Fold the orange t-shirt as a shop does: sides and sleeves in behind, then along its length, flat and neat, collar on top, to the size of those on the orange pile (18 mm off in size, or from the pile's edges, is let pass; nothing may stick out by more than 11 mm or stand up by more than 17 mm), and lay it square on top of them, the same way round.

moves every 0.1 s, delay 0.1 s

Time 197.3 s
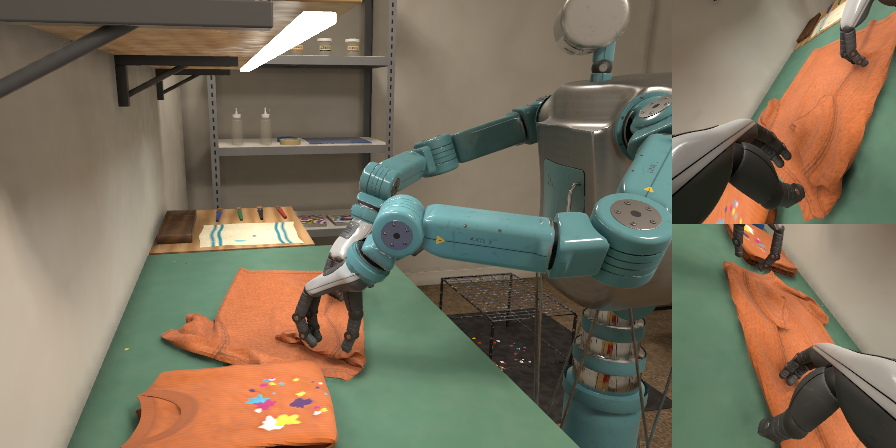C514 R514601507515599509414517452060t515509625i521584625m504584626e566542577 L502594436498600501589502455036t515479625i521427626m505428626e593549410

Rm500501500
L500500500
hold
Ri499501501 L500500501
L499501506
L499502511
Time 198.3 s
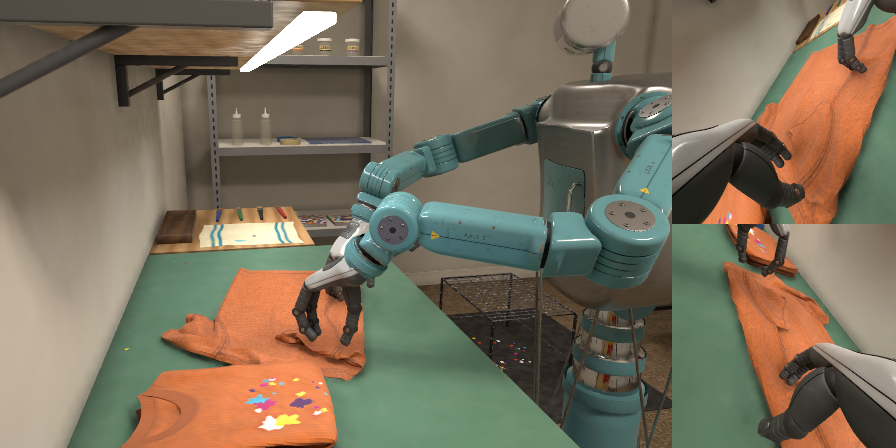C514 R514601507515599509414517452060t515509625i521584626m504585626e566542577 L501595442498600501589502455036t515479625i521427626m505428626e592550412

L499506511
Rm499500500 L499507507
L500507503
L500508501
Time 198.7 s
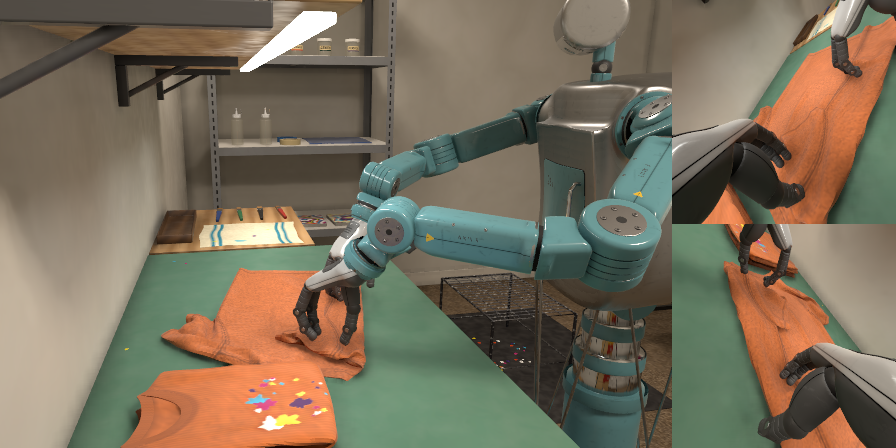C514 R514601507515598509414517452060t515509625i521585625m504584625e566542577 L501597447498600501589502455036t515479625i521427626m505428626e591551414

L500508500
L500507500
Ri501500500m501500500 L500506500
Rm501500499 L500506500
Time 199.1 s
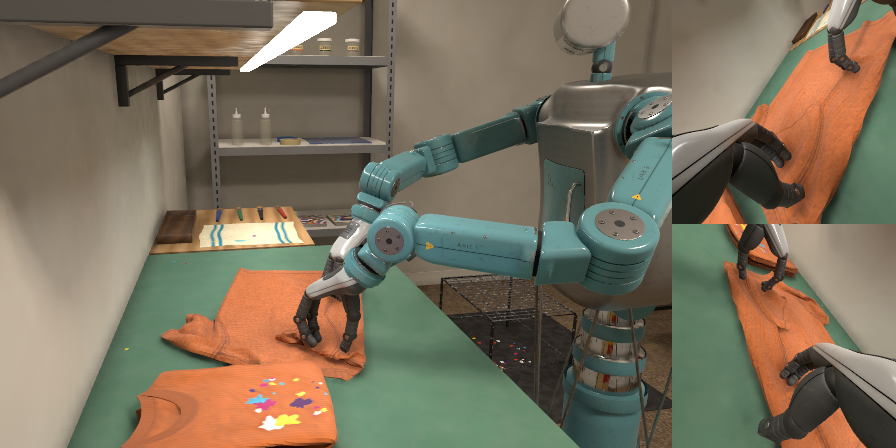C514 R514601507515598509414517452060t515509625i521584625m503584625e566542577 L501600447498600501589502455036t515479625i521427626m505428626e592553414

L502504497
L505501494
L506500492
L507501491
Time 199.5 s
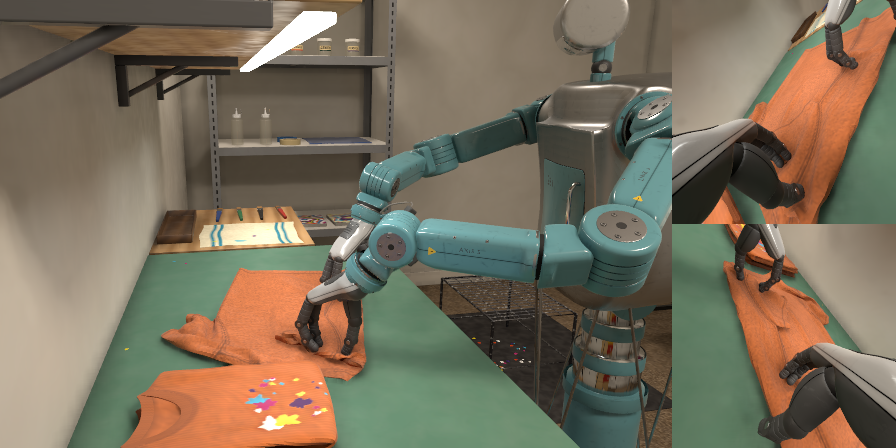C514 R514601507515598509414517452060t515509625i522584625m504584624e566542577 L502602446498600501589502455036t515478625i521427626m505428626e593553414

Rm500500501 L508501490
L508500490
Ri499500500 L508500489t500502499m499500499
L508501489
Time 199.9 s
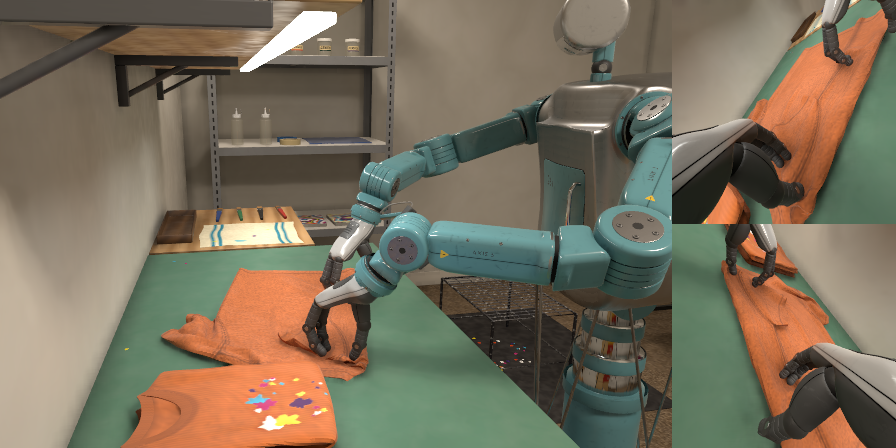C514 R514601507515598509414517452060t515509625i522584625m504584625e566542577 L505602442498600501589502455035t516477625i522427626m505428626e596553410

L509501489
L508501489t499503500
L507501490
L507501491t499501501
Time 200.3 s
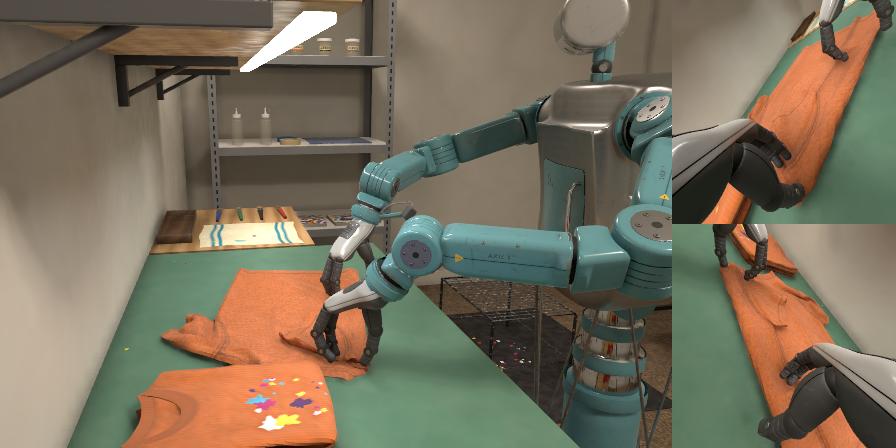C514 R514601507515598509414517452060t515509625i521584625m504584625e566542577 L509602437498600501589502455036t516479624i522427626m504428625e600552407

Ri500500501 L506500492t500498500i499503499
Rm500500501 L505500493t500493500i499506499m501502500
L504501494t501490498i499509498m501503499
L503501495m500503500
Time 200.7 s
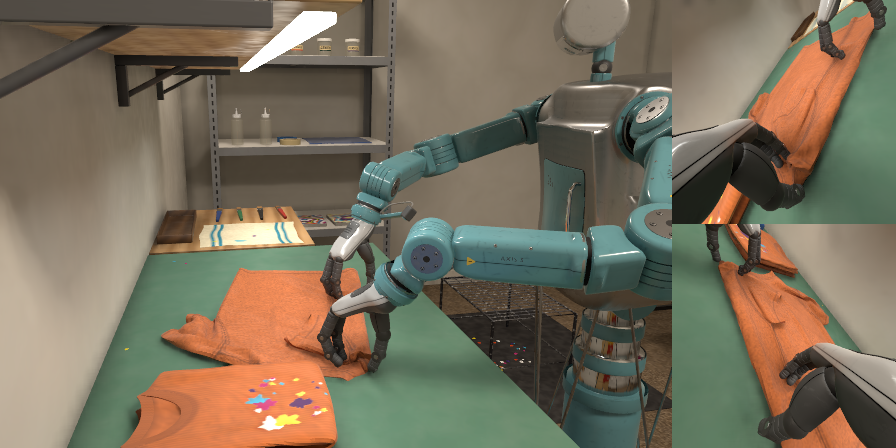C514 R514601507515599509414517452060t515509625i521584626m504584625e566542577 L512602434498600501589502455035t515478624i521428625m504428625e603551405

L501500497t500497499i500505499m500502500
Rm500501500 L500498498t499501501i500502500
L499495498t499503501
Ri500500499m500501499 L499491498t500503501
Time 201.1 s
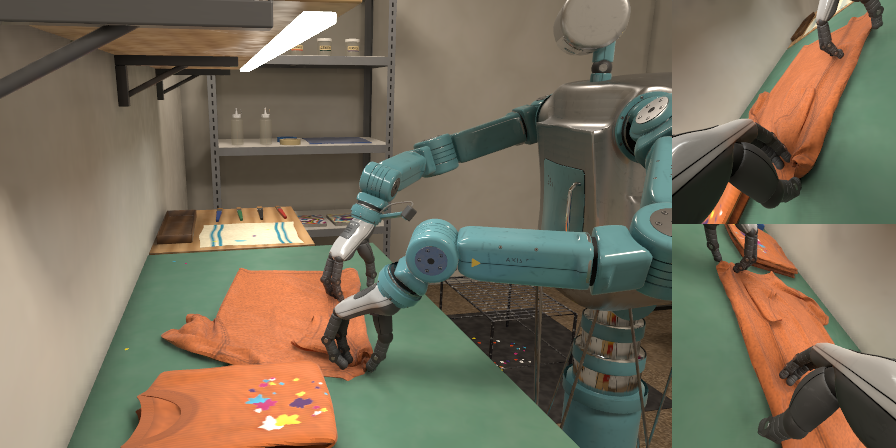C514 R514601507515599508414517452060t515509625i521585626m504584626e566542577 L512602433498600501589502455025t516471623i521432625m504431625e604550404

L499487499
L499485499t500506501i499496501m500496501
Ri499499500 L498484499
L498483499i499496500
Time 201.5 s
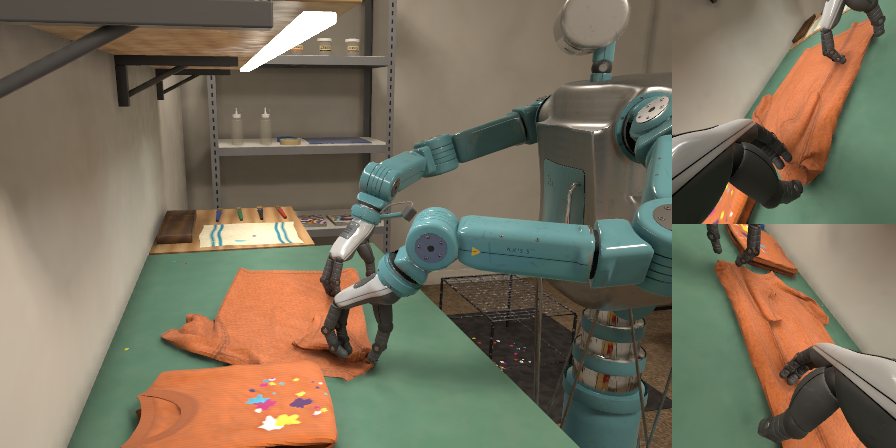C514 R514601507515599509414517452061t515509625i522585625m504585625e566542577 L512597433498600501589502455029t516475624i522430625m504431625e603549403

L498483499m500499500
R500501500500500500500 L498484499
Ri499498500m500500501 L498486499
L498489499i499503499
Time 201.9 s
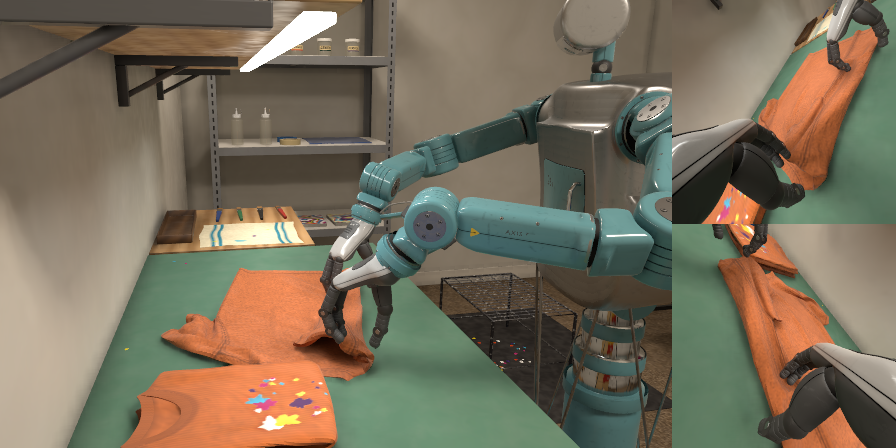C514 R514601507515599508414517452061t515509625i521585625m504585625e566542577 L512590433498600501589502455038t515479625i521424626m504428625e603546403

Rm500499501 L499493499i499504499
hold
Ri500499500 Li499504500
hold
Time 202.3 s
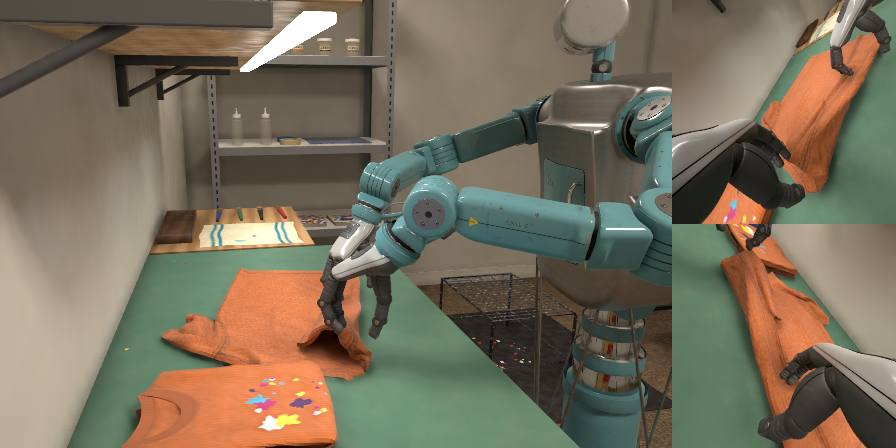C514 R514601507515599508414517452060t515509625i520584625m504585626e566542577 L511587433498600501589502455037t515479625i521426625m504428625e602545403

Rm499499500 Li499504500
Ri501499500 L499500500i500504499
L498502502i500504499
Ri501500500 L497504503
Rm500500499 L496505505
R500501501 L495507506e495500503
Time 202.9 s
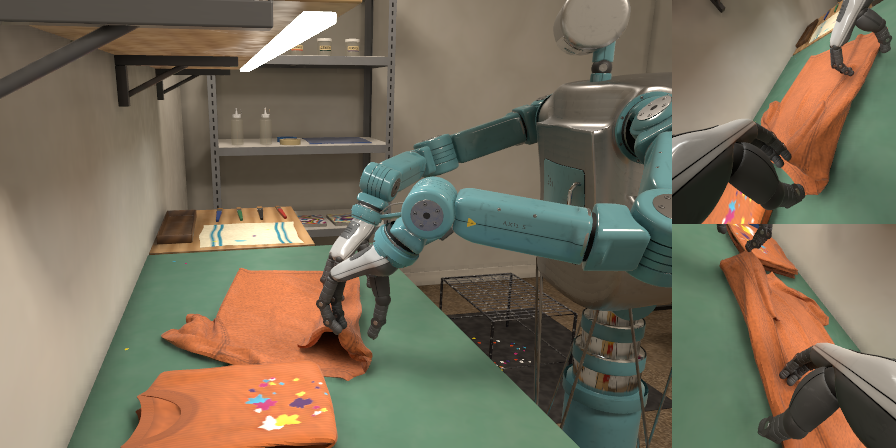C514 R514601507515599508414517452060t515509625i521584625m504584626e566542577 L511588433498600501589502455036t515479625i521428625m504428625e601546403

L494508507i499502500
Ri499500500 L494508508
L494509509i499501500
Rm500500501 L494509509
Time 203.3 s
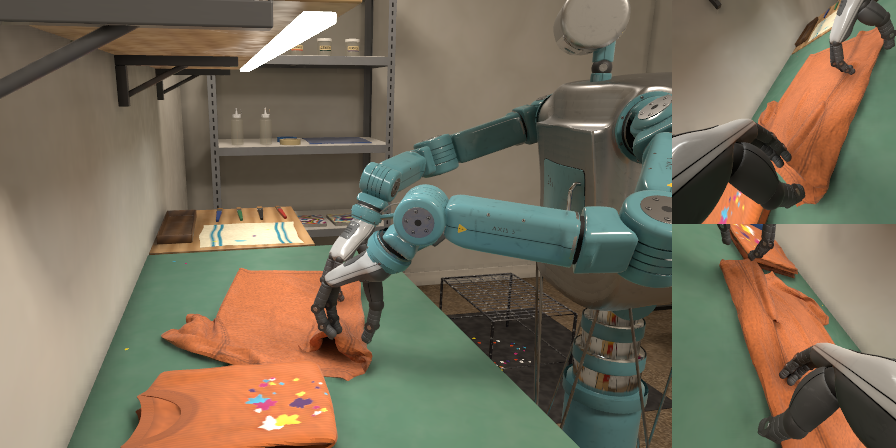C514 R514601507515599508414517452060t515509625i522584625m504584625e566542577 L509591436498600501589502455035t515479625i521430625m504428625e599547405

L494510510i500499500
L494510510i501498500
L494510509
Ri500500501 L495509508
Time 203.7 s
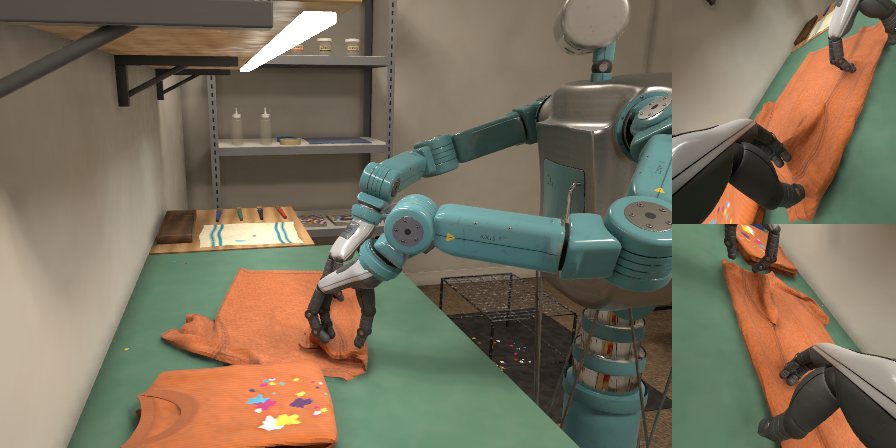C514 R514601507515599508414517452060t515509625i521584625m504584625e566542577 L506595440498600501589502455036t515479625i521429625m504428625e597549408

Rm501500500 L495508508
L495507508
L496506506
L497505505
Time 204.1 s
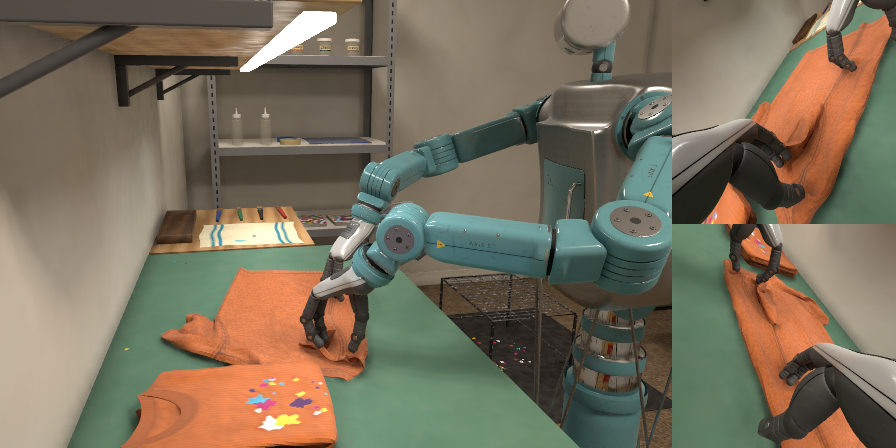C514 R514601507515599508414517452060t515509625i521584626m504584625e566542577 L504599444498600501589502455036t515479625i521428625m504428625e594551411

Rm500501500
Ri500501499 L499501501
hold
hold
L498500501500500499500
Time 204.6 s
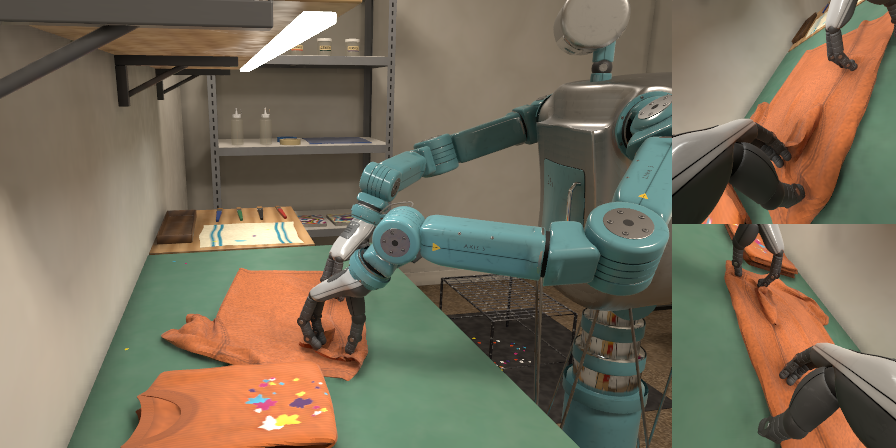C514 R514601507515599508414517452060t515509625i521584625m504584625e566542577 L503600445498600501589502455036t515479625i521428625m504428625e593552412

L496500502499500498500
L494500503499500498500
L493500504499500497500
Ri499500500 L492499504499500497500
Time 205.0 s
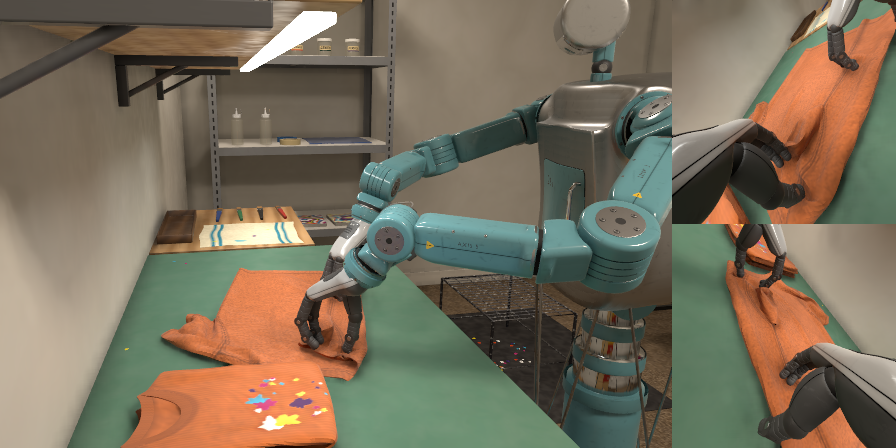C514 R514601507515599508414517452060t515509625i521584625m504584625e566542577 L502600446500600500589500455036t515479625i521428625m504428625e591552414

L492500504498500497500
L491499504498500497500
L491499504498500497500
L491500505498500497500
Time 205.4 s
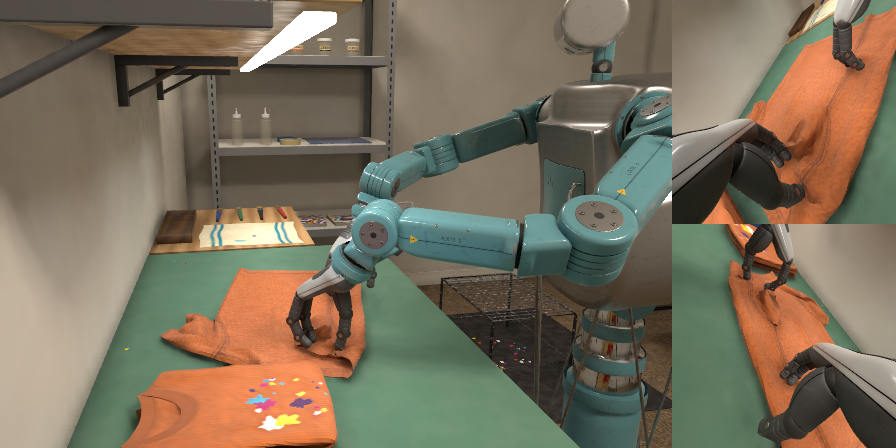C514 R514601507515599508414517452060t515509625i521584625m504584625e566542577 L499600448505600498589495455036t515479625i521428625m504428625e586551419

Rm499501501 L491500504498500496500
Ri500500501 L492499504499500497500
L493499504499500497500
Rm500501500 L494500503
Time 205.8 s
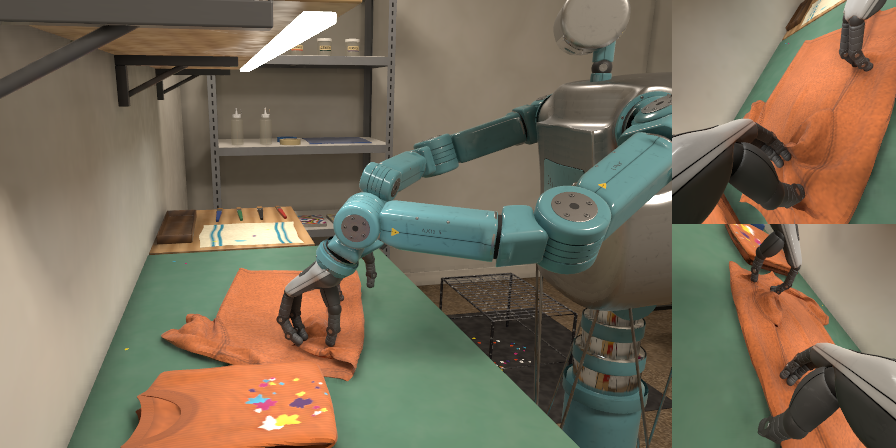C514 R514601507515599508414517452060t515509625i521584625m504584626e566542577 L495600449510599495589489455036t515479625i521428625m504428625e581549424

Ri501500500 L495500503499500498500
hold
hold
hold
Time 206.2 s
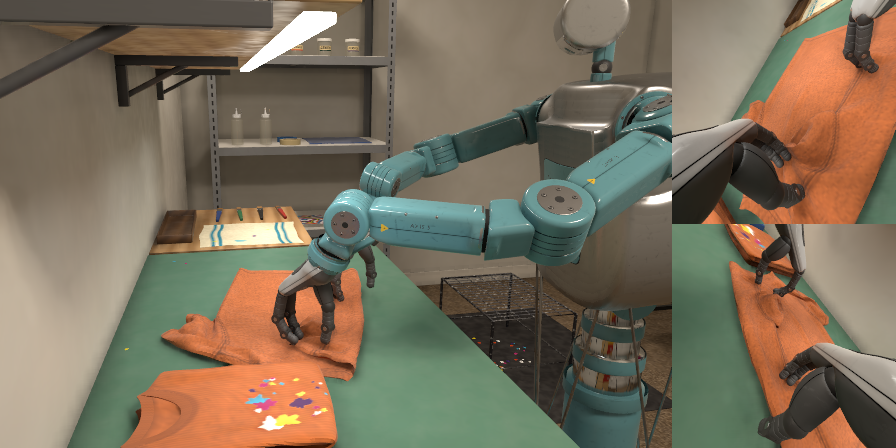C514 R514601507515599508414517452060t515509625i521584626m504584625e566542577 L493599451513599494588486455036t515479625i521428625m504428625e578547428

L502498499499500500500
L504496497499500499500
L505495496
L506495496500500499500
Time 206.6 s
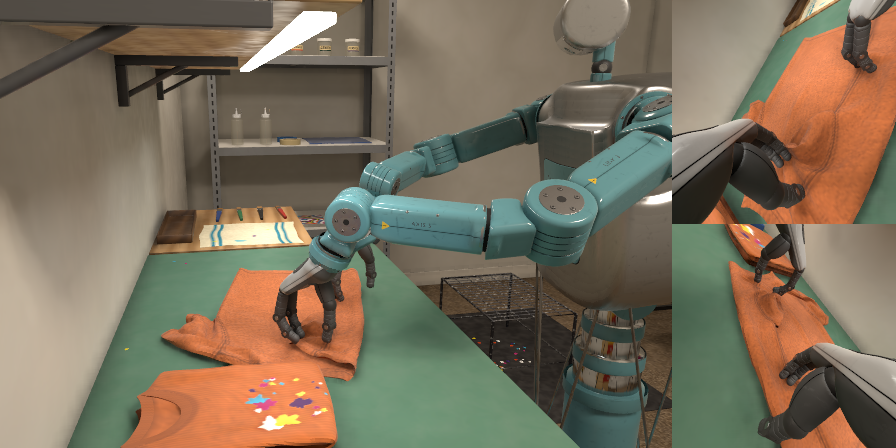C514 R514601507515599508414517452060t515509625i521584626m504584625e566542577 L494599450513599493588485456036t515479625i521428625m504428625e578547427

Ri500501499 L507496497499500498500
L507496496499500498500
L507496496499500498500
L508497496499500498500
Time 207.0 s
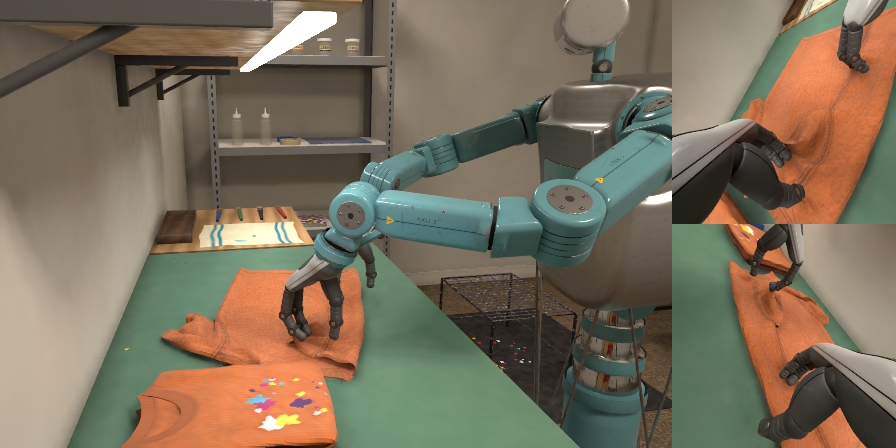C514 R514601507515599508414517452060t515509625i521584625m504584625e566542577 L497597448515599492588483456036t515479625i521428625m504428625e580547424

L508498497499500498500
L507499497499500498500
L506500498
Ri500500501 L506502498500500499500
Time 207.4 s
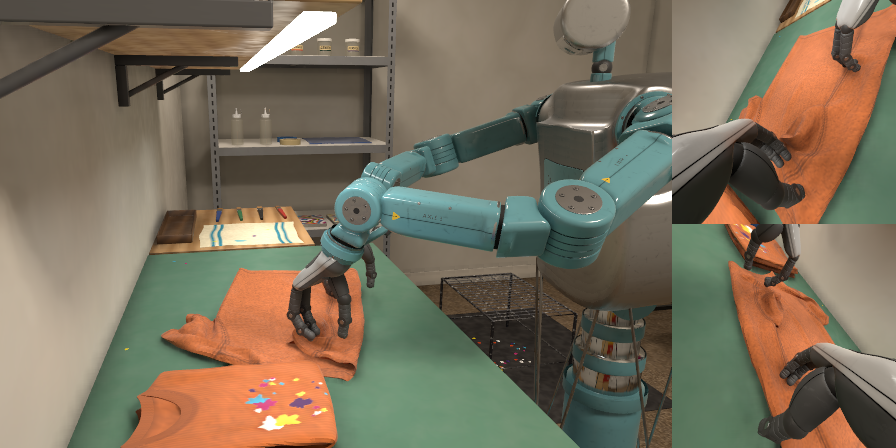C514 R514601507515599508414517452060t515509625i521585625m504584625e566542577 L500596447518598491588480456036t515479625i521428625m504428625e581546422

L506503498
Rm501501500 L505504498
L504505499
L503505499
